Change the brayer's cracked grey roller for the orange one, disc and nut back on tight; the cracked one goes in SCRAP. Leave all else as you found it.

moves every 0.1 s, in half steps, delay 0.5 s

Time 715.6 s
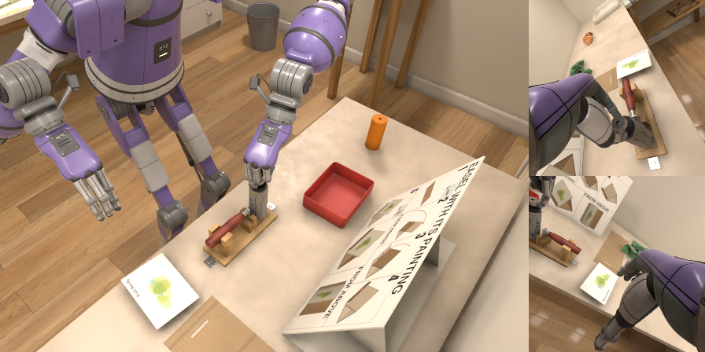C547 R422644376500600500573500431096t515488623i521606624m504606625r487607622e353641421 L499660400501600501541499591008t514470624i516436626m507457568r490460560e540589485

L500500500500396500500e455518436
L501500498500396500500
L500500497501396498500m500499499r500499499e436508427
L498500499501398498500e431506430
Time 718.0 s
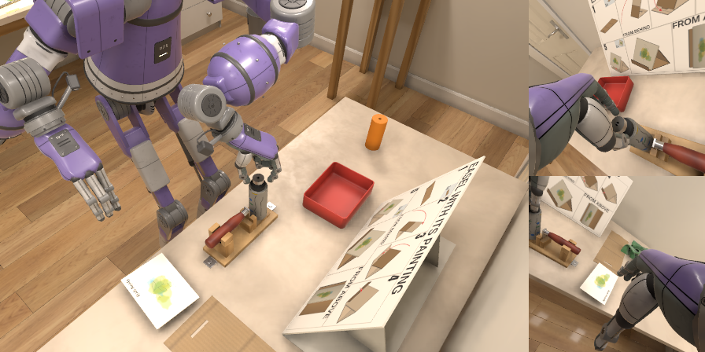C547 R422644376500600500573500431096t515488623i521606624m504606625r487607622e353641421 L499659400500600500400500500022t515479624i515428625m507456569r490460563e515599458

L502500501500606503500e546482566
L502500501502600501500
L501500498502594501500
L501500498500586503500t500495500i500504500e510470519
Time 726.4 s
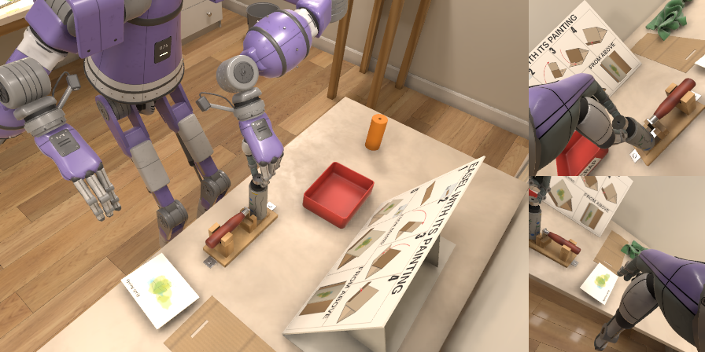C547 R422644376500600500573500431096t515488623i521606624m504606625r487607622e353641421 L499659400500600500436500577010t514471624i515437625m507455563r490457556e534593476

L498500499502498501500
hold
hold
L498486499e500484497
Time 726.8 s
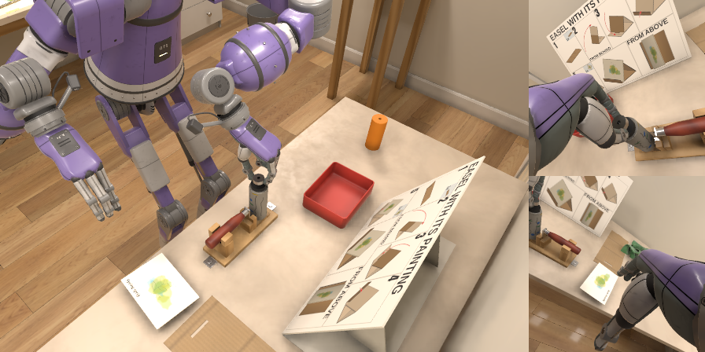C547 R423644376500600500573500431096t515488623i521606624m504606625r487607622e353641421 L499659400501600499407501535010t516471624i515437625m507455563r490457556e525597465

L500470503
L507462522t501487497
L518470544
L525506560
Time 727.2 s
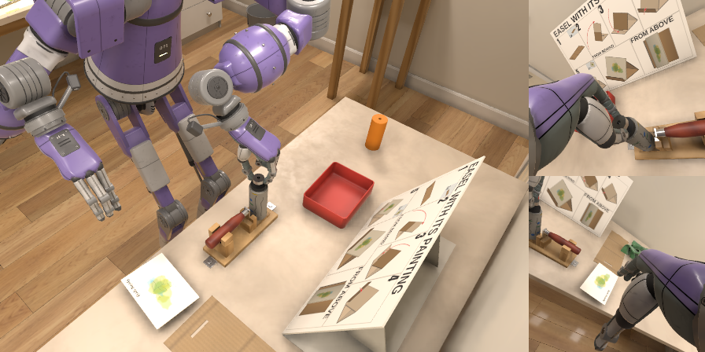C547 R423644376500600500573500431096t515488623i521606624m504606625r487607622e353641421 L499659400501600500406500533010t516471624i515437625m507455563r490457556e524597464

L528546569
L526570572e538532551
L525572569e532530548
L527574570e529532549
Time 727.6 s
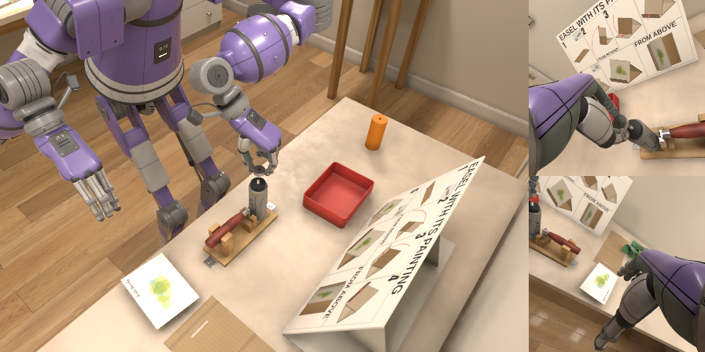C547 R422644376500600500573500431096t515488623i521606624m504606625r487607622e353641421 L501653404501600500406501534010t517471624i515437625m507455563r490457556e528593467

L527576570t499487496e528536550
L527570570e524534552
L527572567e521534552
L521572555e512534542
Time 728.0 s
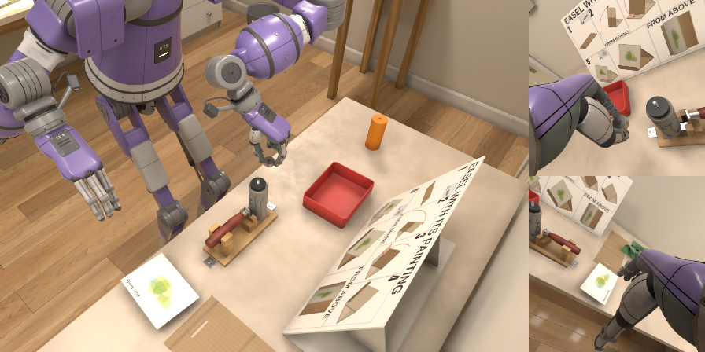C547 R423644376500600500573500431096t515488623i521606624m504606625r487607622e353641421 L505663417500600500406500534010t517471624i515437625m507455563r490457556e534597475

L513568537e504534527
L507552516e498528512
L503536505t501491497i501509497e496520502
L500520500t500497499i500503499
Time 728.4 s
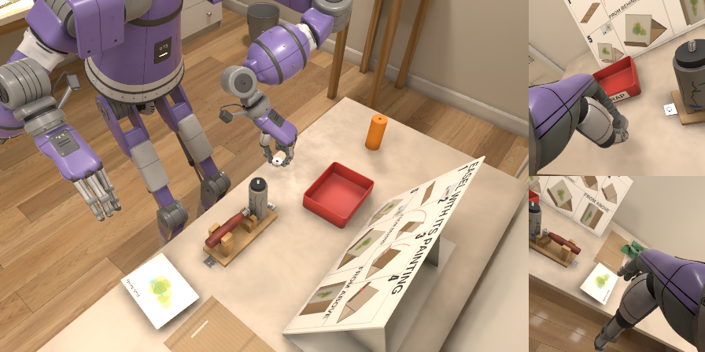C547 R422644376500600500573500431096t515488623i521606624m504606625r487607622e353641421 L511678432500600500406500534010t515471624i515437625m507455563r490457556e540604486

Lt500501500i500499500
Lt500501500i500499500
Lt500502500i500498500
Lt500502500i500497500
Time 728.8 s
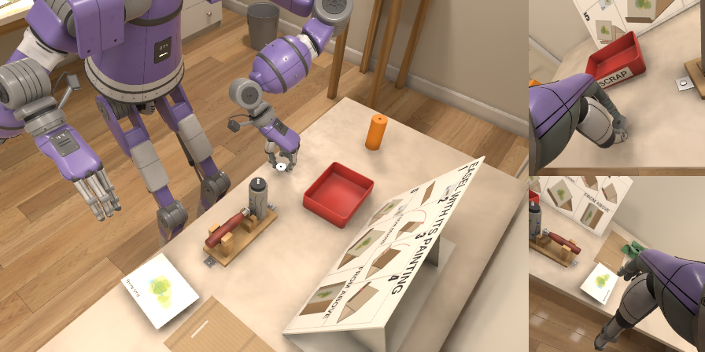C547 R422644376500600500573500431096t515488623i521606624m504606625r487607622e353641421 L514691438500600500406500534010t515471624i515437625m507455563r490457556e541611492

Lt500505500i500493500m500500502r500501502
Lt500508500i500489500m500501505r500501505
Li500492500m500502507r500501505
Lm499501508r500501505
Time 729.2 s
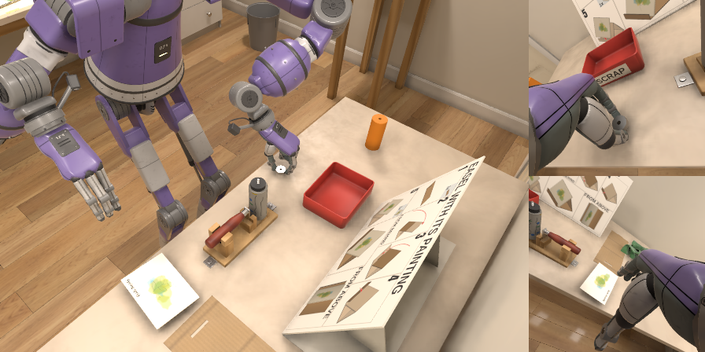C547 R422644376500600500573500431096t515488623i521606624m504606625r487607622e353641421 L514693438500600500406500534013t515473624i515435625m507455563r490457556e541612492

Lr500501505
Rr500499500 Lm499500504r500501504
Ri501500500m501500500r500482501 Lm500500502r500501503
Ri502500500r501452490 Lr500501502
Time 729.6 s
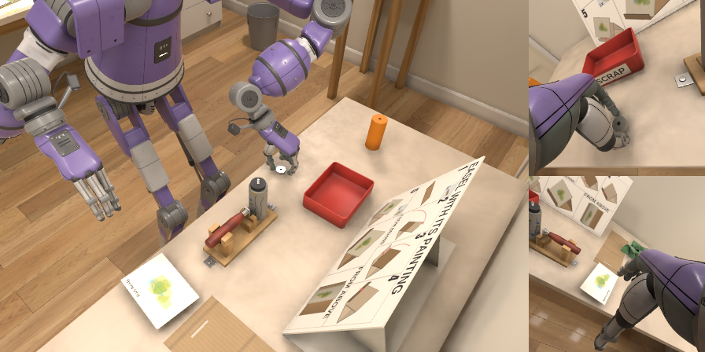C547 R422644376500600500573500431096t515488623i521606624m504606625r487607622e353641421 L514693438500600500406500534023t515479624i515427625m507456566r490458559e541612492

Rm502500500r502437461
Ri502500500r502455449
Rr502481460
Rr501498479
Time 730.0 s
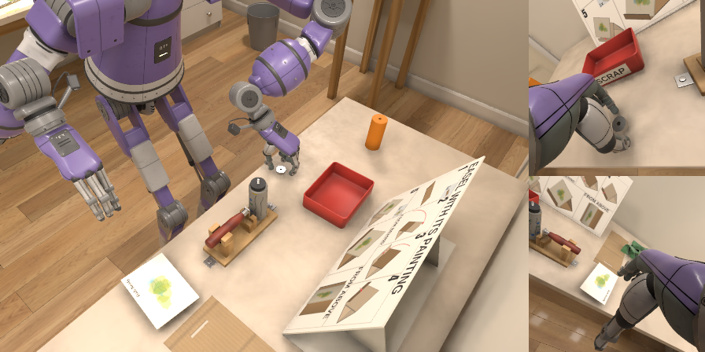C547 R422644376500600500573500431096t515488623i521606624m504606625r487606622e353641421 L514693438500600500406500534026t515481624i515424625m506457573r490459564e541612492

hold
R502500501t500502501i500495501m500498500r500500495
R513502503500496500500t500507501i500489501m500492500r500500498 L500488500
R529504506500492500500t500511501i500486501m500488500 L502472501
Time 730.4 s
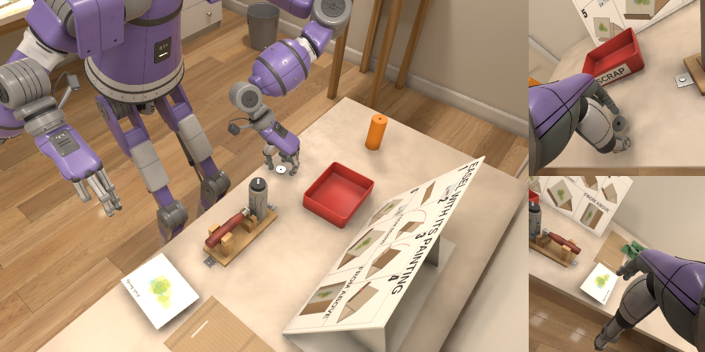C547 R422644376500600500573500431096t515488623i524605624m506606625r490540575e353641421 L514693438500600500406500534026t515482624i515424625m506457574r490460566e541612492

R552506513500484500500t500512501i500488500m500488500 L505450504
R573508520500478500500t500512500i500489500m500488500 L508432506e517456514
R586510529500476500500t500512500i500490500m500488500 L515418513e520444522
R596510532501474498500t500511500i500496500m500490500 L521410518e523438535
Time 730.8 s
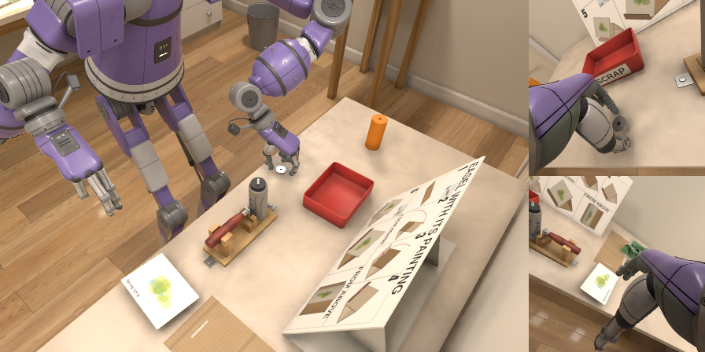C547 R423644377500600500573500431096t515489623i524602625m506605625r490540566e353641421 L514692438500600500406500534026t515482624i515424625m506457574r490460566e541612492

R601510533500470497500t500505500i500497500m500495500 L526406522e521438544
R599512532500470497500t500503500i500498500e560484436 L524408521e516440545
R598512530501472498500t501517498i499490499m500492498r500500498e579506444 L523418519e513446543
R600512530501472498500t500501500i500499500m500499500r500500501e596524458 L520428517
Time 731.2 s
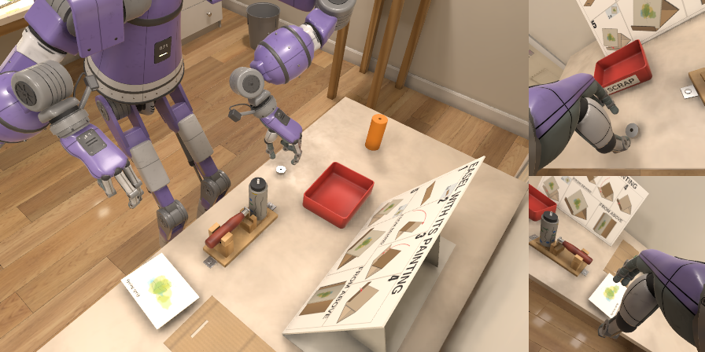C547 R435646380499600500581501441070t515504624i524586626m506590625r490540566e355638414 L515681439500600500406500534026t515482624i515424625m506457574r490460566e543607494

R605510531500470497500r500500501e606532472 L515444513
R603510533500470497500r500500501e608534481 L511462509
R599512532501470498500i500502500 L506482505
R599512532501470498500
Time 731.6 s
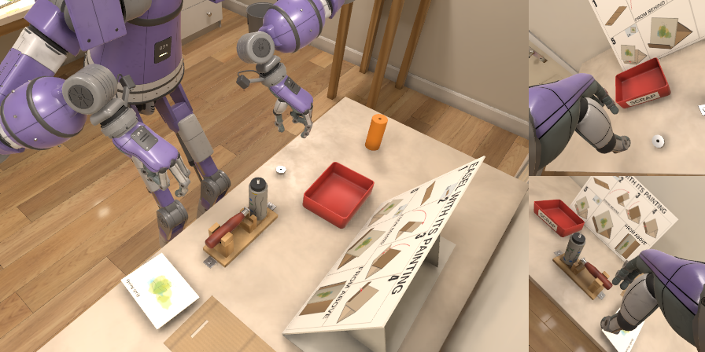C547 R455648386499600500591501459056t515512624i524581626m506583625r490540566e364633400 L520661444500600500406500534026t515482624i515424625m506457574r490460566e547594502

R592508528498474499500
R581508525498478499500
R561506518500482497500
R539506512500488497500
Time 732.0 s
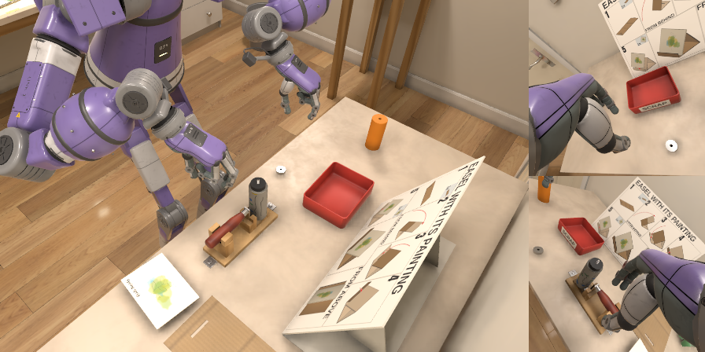C547 R476651393499600500598501479054t515513624i524581626m506582625r490540566e385638392 L523651447500600500406500534026t515482624i515424625m506457574r490460566e548586509

R520502507
R506500502500498500500
R500500500
hold
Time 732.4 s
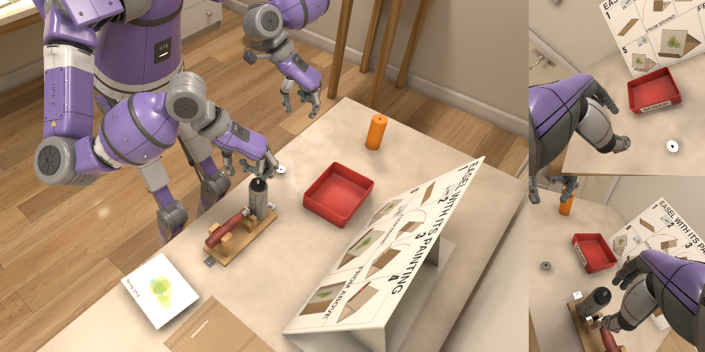C547 R495653399499600500600501497054t515512624i524581626m506582625r490540566e406641392 L523650447500600500406500534026t515482624i515424625m506457574r490460566e549586509

Rt500502500i500498500m500498500
R500508500t500505500
R499520502t500502500
R499532502
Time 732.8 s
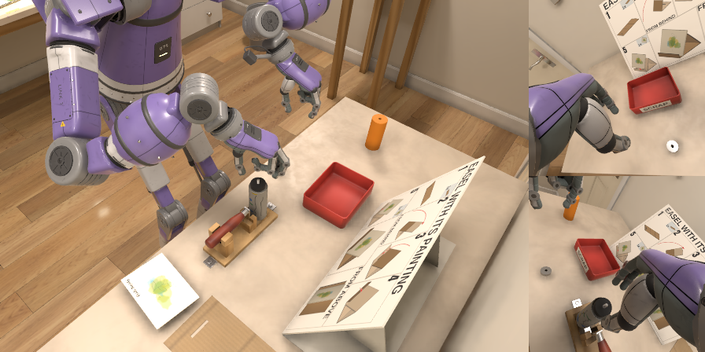C547 R499653400500600500600500502054t515512624i524581626m506582625r490540566e411642392 L523650446500600500406500534026t515482624i515424625m506457574r490460566e549586509

R499538502t500501500i500498500m500498500
R500532500t500504500i500495500m500495500
R500526500i500495500
R500514500t500504500i500495500m500495500
Rt500504500i500494500m500495500
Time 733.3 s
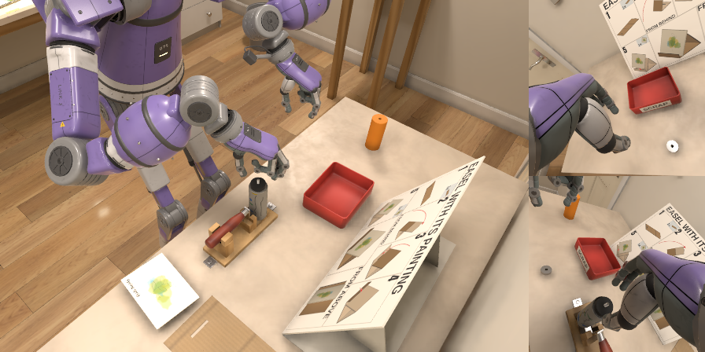C547 R499655400500600500600500501050t515515625i524579626m506580625r490540566e410643393 L523650447500600500406500534026t515482624i515424625m506457574r490460566e549586509

R500500500t500504500i500494500m500495500
Rt500504500i500494500m500495500
Rt500504500i500494500m500495500
Rt499505500i500494500m500495500
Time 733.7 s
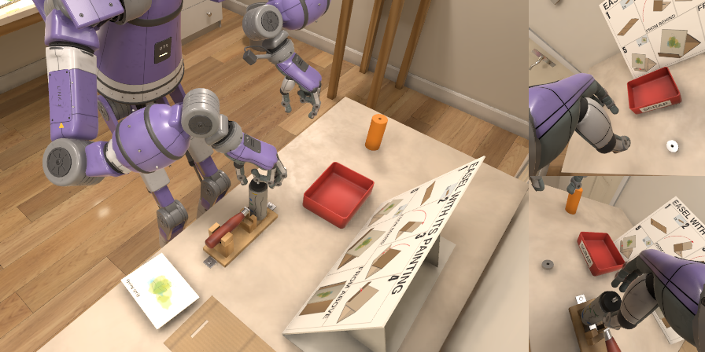C547 R499662400500600500600500501043t515518625i524575626m506576625r490540566e407645395 L523650446500600500406500534026t515482624i515424625m506457574r490460566e549586509

Rt499505500i500499500m500495500
Rt500504499i500498499m500498499
Rt501509498i499495498m500496498r500500498 Lt500501501i500499501m500500501
Rt502513496i499492497m500494497r500500497 Lt500506501i501492501m499499510
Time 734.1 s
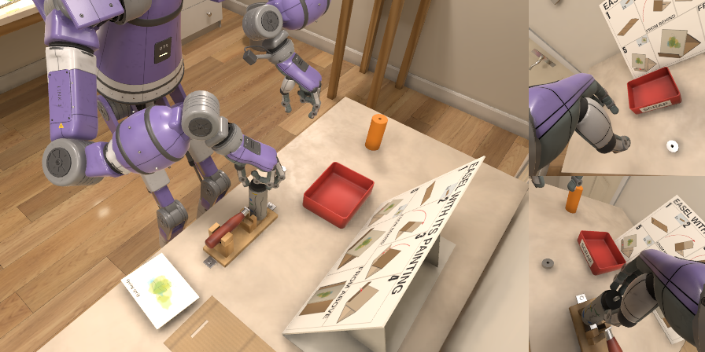C547 R499663400500600500600500501031t516523625i524568626m506569625r490540566e407645395 L523650446500600500406500534026t515482624i515424625m506457574r490460566e549586509

Ri499493498r500500497 Lt500517501i503484501m499490530
Rt502513497i499492498m500492497r500500497 Lt501525499i506476499m498462546
Rr500500497 Lt501524498i507479498m500447541
Rr500500497 Li505486498m501449521
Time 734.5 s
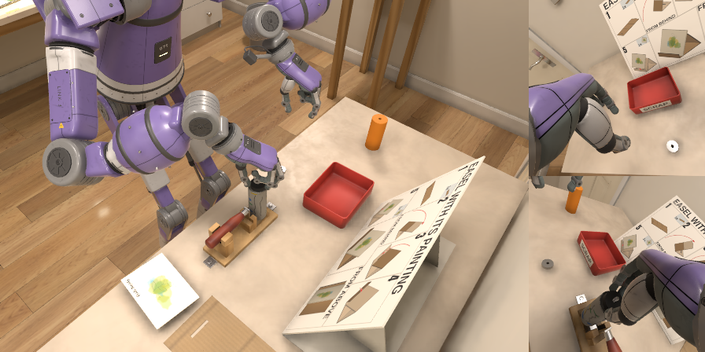C547 R499663400500600500600500501028t515524625i524567626m506568626r490540566e407645395 L523650447500600500406500534026t515482624i515424625m506457574r490460566e549586509

Li503494499m502469504
Rm500494498r500501497 Lm501486499
Lt500501500
Lt500496501i500504501m500506500
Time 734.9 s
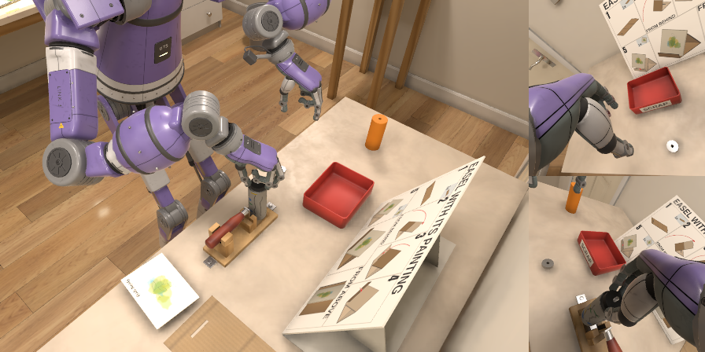C547 R499663400500600500600500501027t515525624i524566625m506568625r490540563e407645395 L523650447500600500406500534054t515497625i518408627m505447605r490460566e549586509

Rt501513497r500501498 Lt500490501i500510501m500512500
Lt500487501i500515501
Lt500488501i500512500m500511500
Rr500501499 Li500509500m500505500
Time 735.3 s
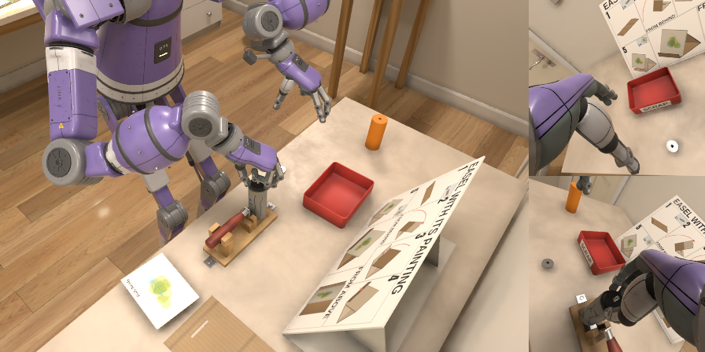C547 R499663400500600500600500501026t516525624i524565625m506566625r490540559e407645395 L523650446500600500406500534096t515512623i523394624m506395626r490460566e549586509

Li500504500m500505500
Lt499498498i500503500m500504500
Lt500504499m500502500
Lt500498500i500504500m500505499r500500499
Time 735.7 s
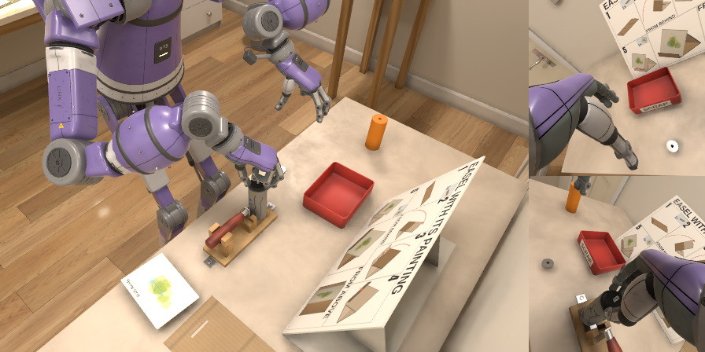C547 R499663400500600500600500501026t516525624i524565625m506566625r490542557e407645395 L523650446500600500406500534085t515505624i523405626m506405625r490460566e549586509

Lt500498500i501500500m500501500r500500501
Lt500497500i500501500m500501500r499500500
Lt500492500i500502500m500503500r500500498
Lt500498500i500499500m500499500r500500499
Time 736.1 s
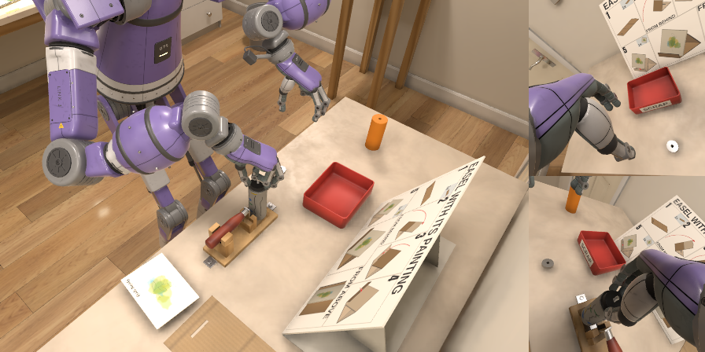C547 R499663400500600500600500501026t516525624i524565625m506566625r490543556e407645395 L523650446500600500406500534069t515496625i523413626m506411625r490460566e549586509

Lm500499500r500500501
R500492500 L497500495
R500476500 L491500482r500500501
R496460492 L482500466
R492446475 L473500448
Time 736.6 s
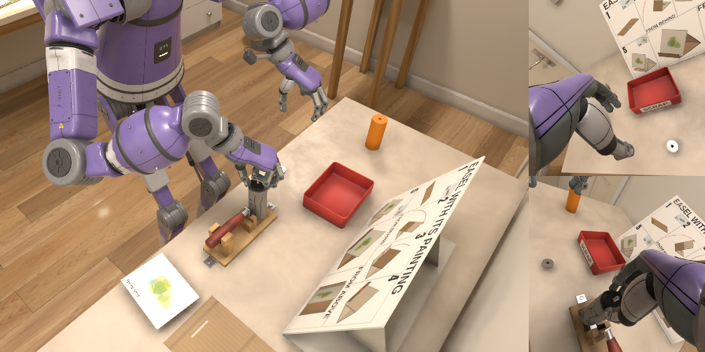C547 R499663400500600500600500501026t516525624i524565625m506566625r490543556e407645395 L523650446500600500406500534061t515492625i524416626m506416625r490460565e549586509

R483448449 L466500432
R472472421 L460500421e469502413
R465492405 L456502416e463500414
R462498397 L455500414e456502416
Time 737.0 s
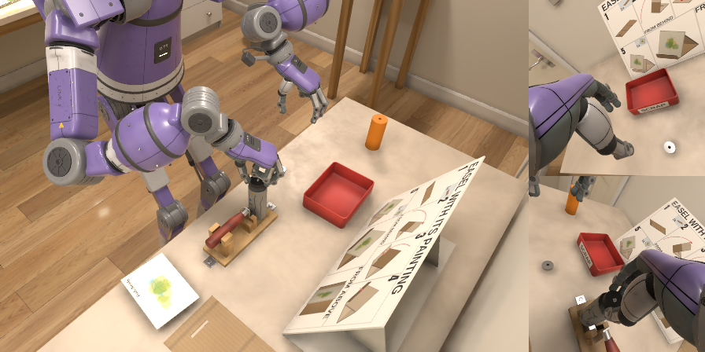C547 R499659400500600500600500501026t516525624i524565625m506566625r490543556e408644394 L522650444500600500406500534063t515492625i524414626m506414625r490460566e548586507

R463498395 L455500414e452506420
R465498396 L455502414e450508426
R466498401 L458504417e448510432
R469498410 L463512429e453512444
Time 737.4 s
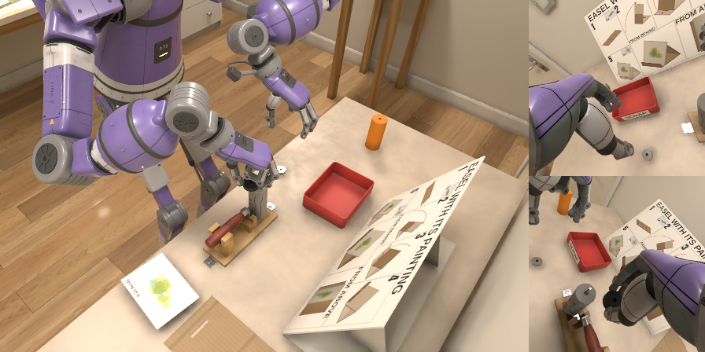C547 R494651387500600500600500501026t516525624i524565625m506566625r490543556e407639389 L514651429500600501406500534063t515492625i524414626m506414625r490460566e544587492

R473498424 L471518444e459514455
R480498446 L481518463
R488498468 L490514478
R495500488
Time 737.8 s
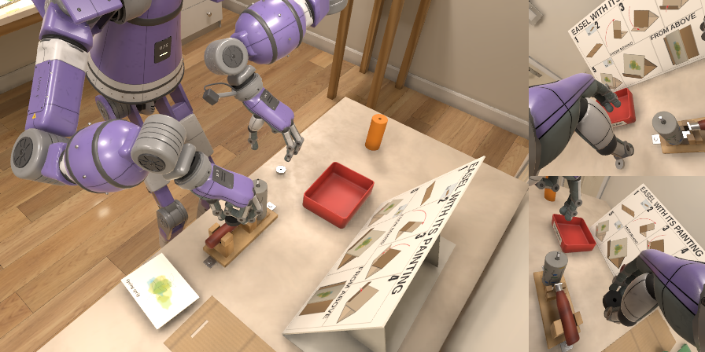C547 R487651365500600500600500502026t516525624i524565625m506566625r490543556e400633386 L505651411500600501406500534063t515492625i524414626m506414625r490460566e533588474

R500500497
hold
hold
hold
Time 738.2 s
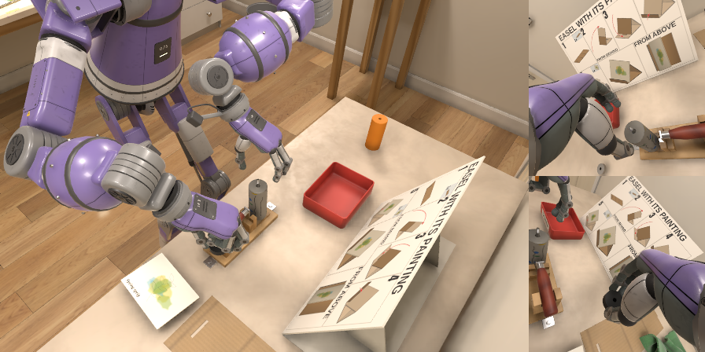C547 R481651351500600500600500502026t516525624i524565625m506566625r490543556e399630384 L499654400500600501406500534063t515492625i524414626m506414625r490460566e525591464

hold
R502500501
hold
hold
hold
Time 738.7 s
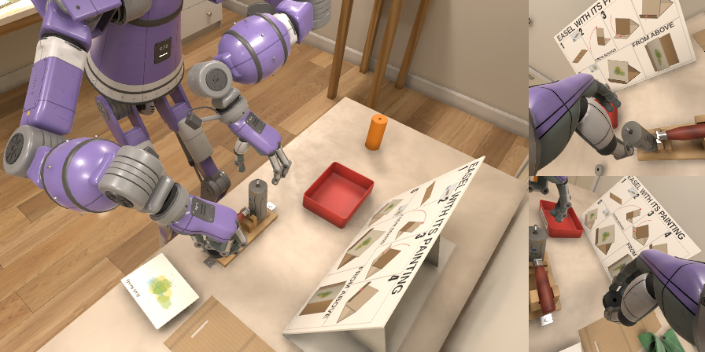C547 R481650350500600500600500501026t516525624i524565625m506566625r490543556e399629383 L499655400500600500406500534063t515492625i524414626m506414625r490460566e524591464

L499512502m500501500
L499524502t500494500i500503500m500503500r500500499
L497534500t500499500i500502500m500502500r501500500
L500540500t500495500i500503500m500503500r500500499
L500542500t500502500i500500499m501500500r500500501
L500538500t500499500i500502500m500503500
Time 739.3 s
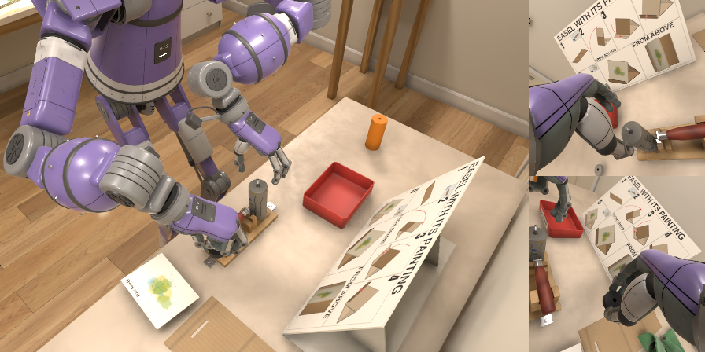C547 R481650350500600500600500501026t516525624i524565625m506566625r490543556e399629383 L499655400500600500406500534063t515492625i524414626m506414625r490460566e524591464

L500534500t500497500i500505500m500505500
L500526500e496510499
L500516500t500496500i500505500m500505500e497502500
Lt500496500i500505500m500505500
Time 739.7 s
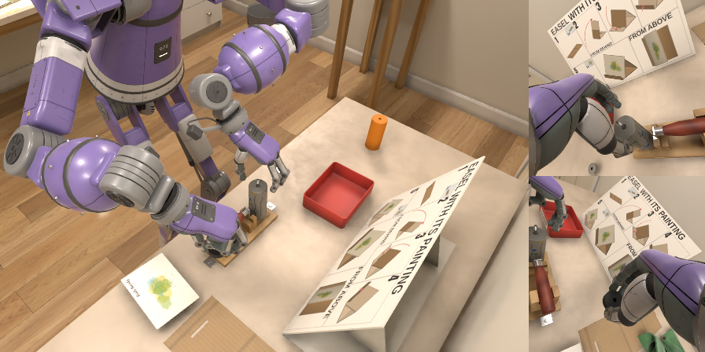C547 R481650350500600500600500501026t516525624i524565625m506566625r490543556e399629383 L499662400500600500406500534057t515489625i524417625m506417625r490460566e523595463

Lt500496500i500505500m500505500
Lt500496500i500505500m500505500
Lt500495500i500505500m500505500
Lt500495500i500505500m500505500
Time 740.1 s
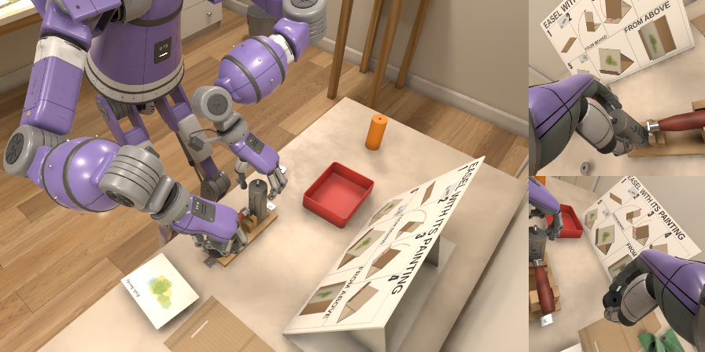C547 R481650350500600500600500501026t516525624i524565625m506566625r490543556e399629384 L499669400500600500406500534050t515486625i524421625m506421625r490460567e522599463

Lt500500499i500505500m500505500
Lt500492498i499503499m500503499r500500499
Lt501483496i499506498m500506497r500500497
Lt502475494i499508497m500508496
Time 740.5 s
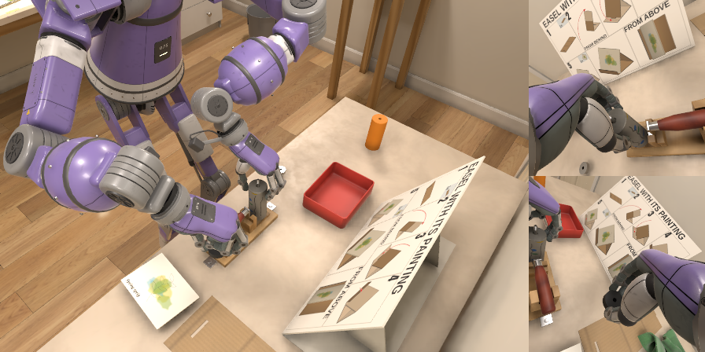C547 R481651350500600500600500501026t516525624i524565625m506566625r490543556e399629384 L499669400500600500406500534040t515482625i524427625m506427625r490460567e522599463

L500496500t502477495i499509498r500500497
L500484500i499511498m500510497r500500497
L500468500t501479495r500500497
L500446500r500500497
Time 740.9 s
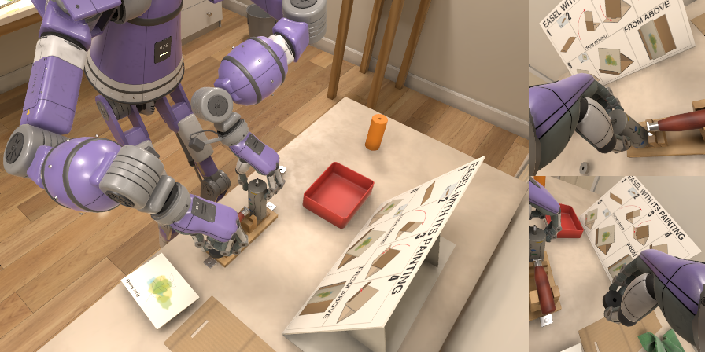C547 R481650350500600500600500501026t516525624i524565625m506566625r490543556e399629384 L499669400500600500406500534037t515482624i524430625m506430626r490460566e522599463

L500430500
L498422499r500499497e506454502
L497424500e503452503
L500420500e503454505
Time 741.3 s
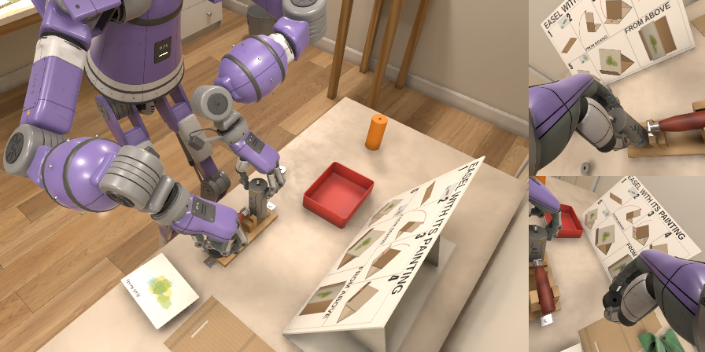C547 R481650350500600500600500501026t516525624i524565625m506566625r490543556e399629384 L499667400500600500406500534035t516479624i524429625m507429625r490460562e522599463

L502420501r500499498e502456507
L507424504e504460508
L518434507e511462518
L545470518t502479495r500499499
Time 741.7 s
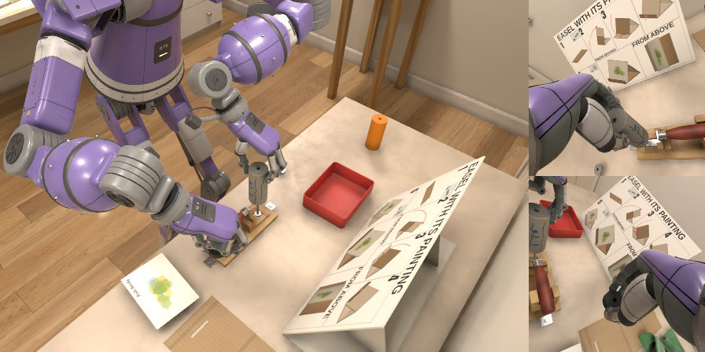C547 R481651351500600500600500501026t516525624i524565625m506566625r490543556e399629384 L499651400500600500406500534035t515479624i524429625m507429625r490459558e524589464

L573506528
L588536535
L588544535
L584548534e543522558
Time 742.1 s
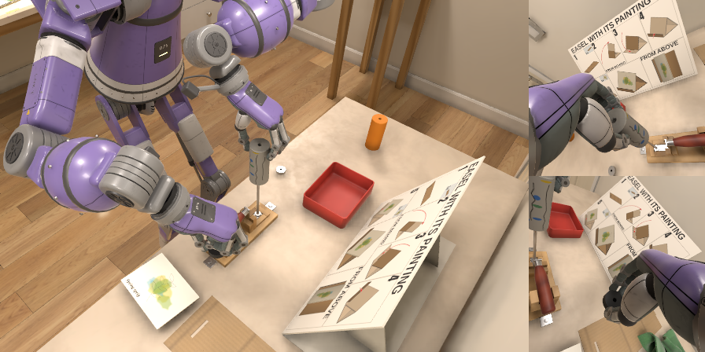C547 R481651350500600500600500501026t516525624i524565625m506566625r490543556e399629384 L500637400500600500406500534035t515479624i524429625m507429625r490458557e525582465

L586550534e539520559
L582548533e533520557
L582546533e529522556
L576544531e524522552
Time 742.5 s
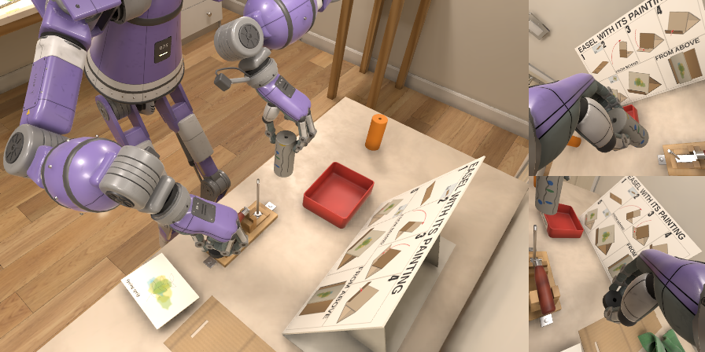C547 R481651351500600500600500501026t516525624i524565625m506566625r490543556e399629384 L515639406500600500406500534035t516479624i524429625m507429625r490457556e533582475

L569538527e519518545
L550528522e512512532
L532516512
L515506505
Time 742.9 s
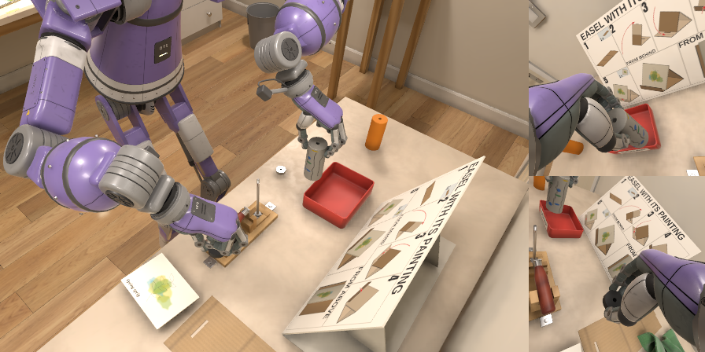C547 R481650350500600500600500501026t516525624i524565625m506566625r490543556e399629384 L533649413500600500406500534035t516479624i524429625m507429625r490457556e541587487

hold
L500500500
hold
L500502500
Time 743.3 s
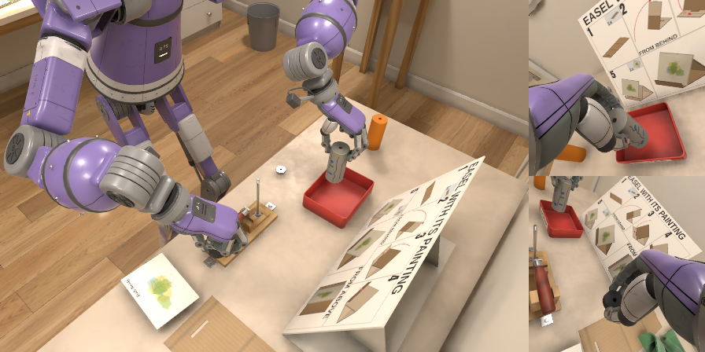C547 R481650351500600500600500501026t516525624i524565625m506566625r490543556e399629384 L546657419500600500406500534035t516479624i524429625m507429625r490457556e546591497

L500510500
L500522500
L499536502
L499548502
L500550500
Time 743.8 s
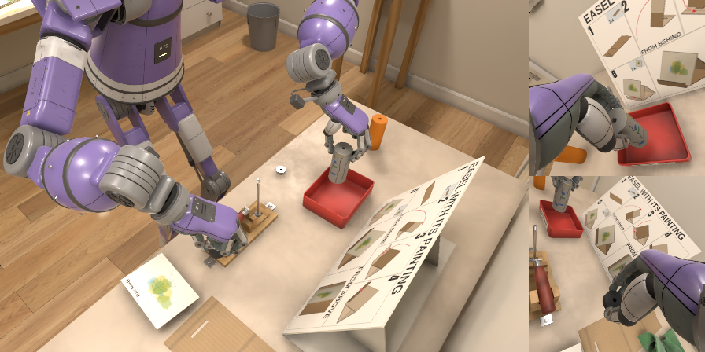C547 R481650350500600500600500501026t516525624i524565625m506566625r490543556e399629384 L547657419500600500406500534035t516479624i524429625m507429625r490457556e546591497

L500546500e495520493
L500536500e497514495
L498526499t501484497i499509498m499508498e497510495
L500514500t500495499i500503499m500503499
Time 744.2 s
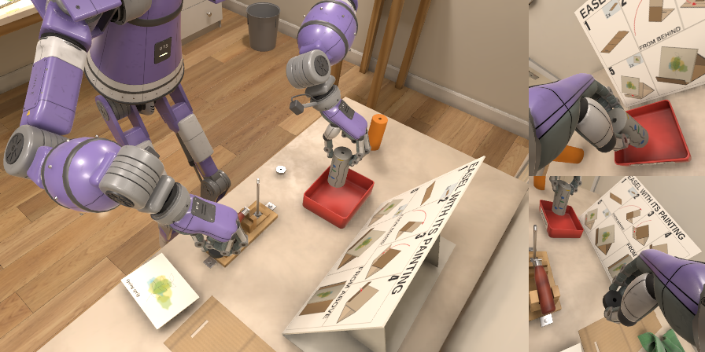C547 R481650350500600500600500501026t516525624i524565625m506566625r490543556e399629384 L547662419500600500406500534035t516479624i524429625m507429625r490457556e546594497

L500504500t500501500i500499500m500499500
Lt500501500i500498500
Lt500501500i500498500m500498500
Lt500502500i500497500m500497500
